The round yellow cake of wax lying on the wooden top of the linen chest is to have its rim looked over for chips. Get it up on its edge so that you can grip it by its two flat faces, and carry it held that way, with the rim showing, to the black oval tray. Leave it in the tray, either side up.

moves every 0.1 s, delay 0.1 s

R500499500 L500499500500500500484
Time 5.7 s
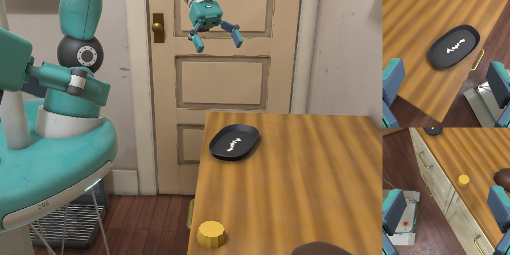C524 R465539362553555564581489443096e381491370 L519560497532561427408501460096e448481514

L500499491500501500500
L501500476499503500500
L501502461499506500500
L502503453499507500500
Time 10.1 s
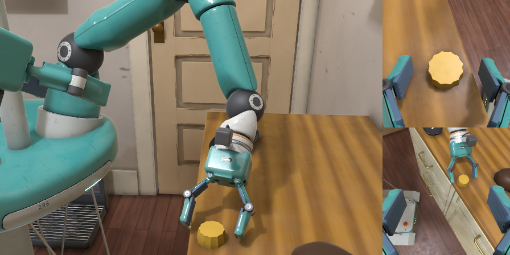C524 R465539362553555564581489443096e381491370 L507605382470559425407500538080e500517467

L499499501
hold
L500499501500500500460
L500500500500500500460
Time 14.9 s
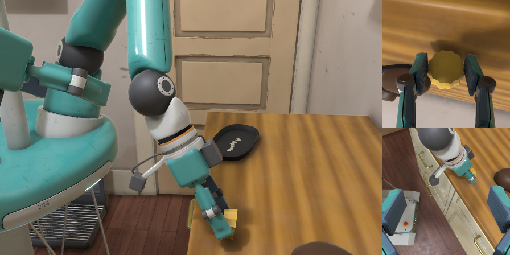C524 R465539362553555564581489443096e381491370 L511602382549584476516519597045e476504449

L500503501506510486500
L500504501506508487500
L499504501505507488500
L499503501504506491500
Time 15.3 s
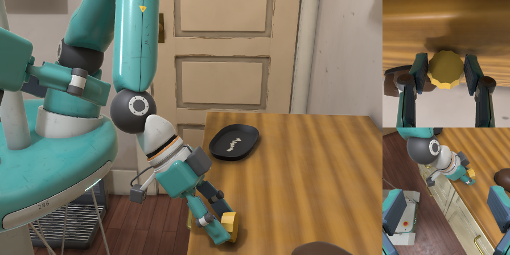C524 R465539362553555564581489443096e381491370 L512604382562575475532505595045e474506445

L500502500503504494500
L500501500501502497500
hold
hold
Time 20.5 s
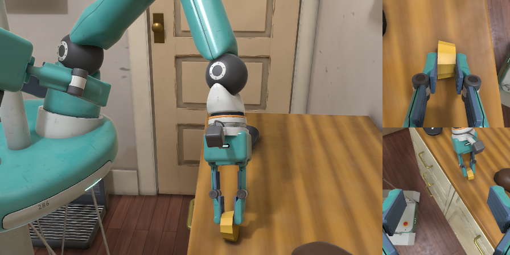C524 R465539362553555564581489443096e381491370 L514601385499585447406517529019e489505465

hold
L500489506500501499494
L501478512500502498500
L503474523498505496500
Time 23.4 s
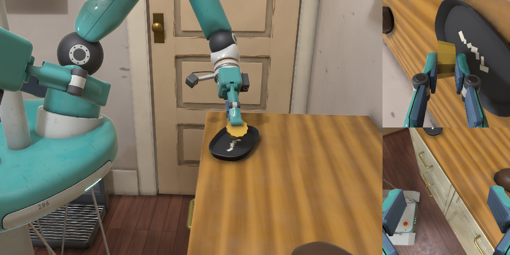C524 R465539362553555564581489443096e381491370 L525596466507561421496579561019e484499518

L499502500
L499509500
L500512500500500501500
L499510500
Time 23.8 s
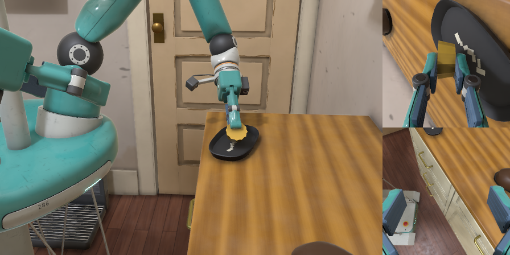C524 R465539362553555564581489443096e381491370 L525599465506561421496579561019e485501519

L499506500
hold
hold
hold
L500499500500500500515
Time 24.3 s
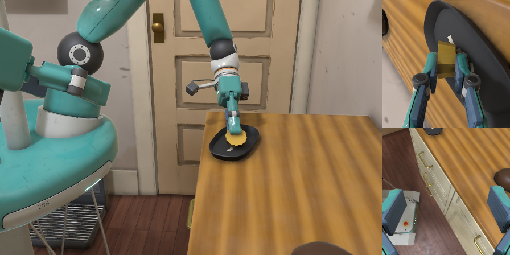C524 R465539362553555564581489443096e381491370 L525602465505561421496579561019e487503519

hold
hold
hold
hold
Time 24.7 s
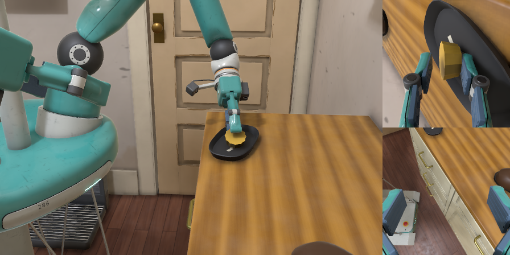C524 R465539362553555564581489443096e381491370 L525602465505561421496579561034e488503519

hold
L500498502
L499498505
L499497509
L498497511
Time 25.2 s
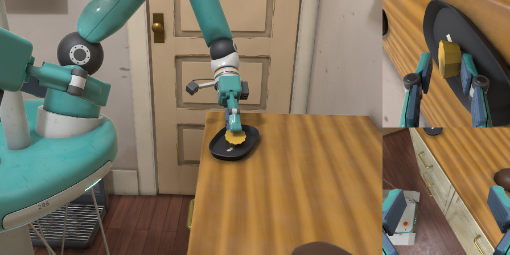C524 R465539362553555564581489443096e381491370 L525601467505561421495579561034e487503519

L498495512
L499492513
L499488513
L499485512
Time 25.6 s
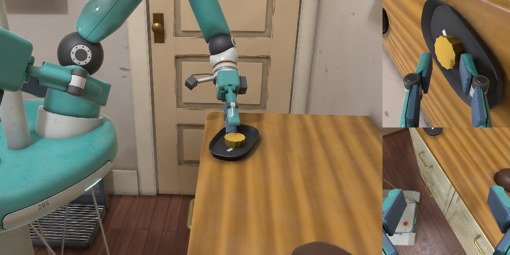C524 R465539362553555564581489443096e381491370 L524599472505561421495579561034e485502521

L499482511
L499479510
L499482508
L499491504
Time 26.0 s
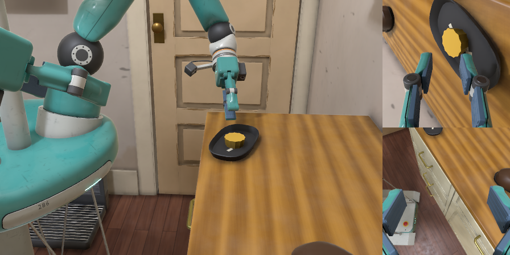C524 R465539362553555564581489443096e381491370 L524591477506562421496579561034e480497522

hold
L500499500
hold
L499494503502500500540
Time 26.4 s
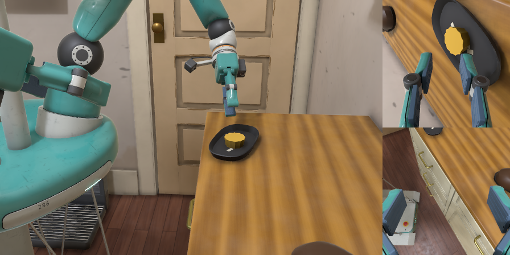C524 R465539362553555564581489443096e381491370 L524590477505561421495579561034e478496522

L499485508505500500540
L499478512507500500540
L498474515508500501540
L498475515508500501540
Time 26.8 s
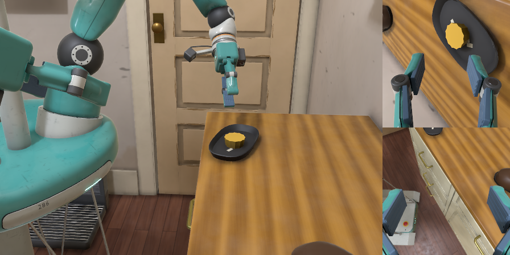C524 R465539362553555564581489443096e381491370 L524584481505567426495574567060e473493520

L498477514508500501529
L499483510506500500500
L499491504
hold
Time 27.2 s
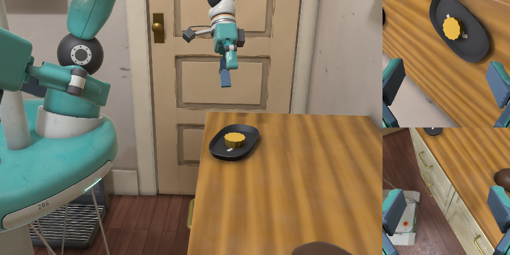C524 R465539362553555564581489443096e381491370 L523576486505575434495567574096e464488518

hold
hold
hold
hold
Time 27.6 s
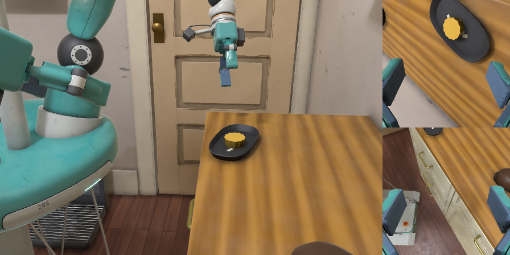C524 R465539362553555564581489443096e381491370 L523576486505574433495567574096e464487518

hold
hold
hold
hold
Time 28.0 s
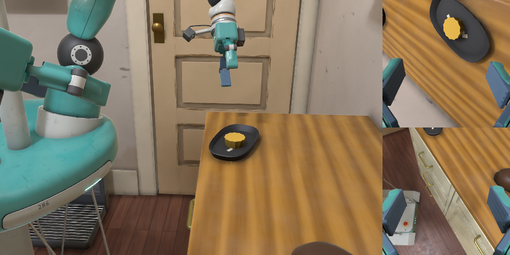C524 R465539362553555564581489443096e381491370 L523576486505574433495567574096e464487518

hold
hold
hold
hold
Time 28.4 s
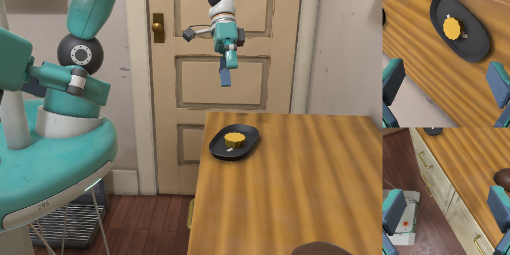C524 R465539362553555564581489443096e381491370 L523576486505574433495567574096e464487518

done
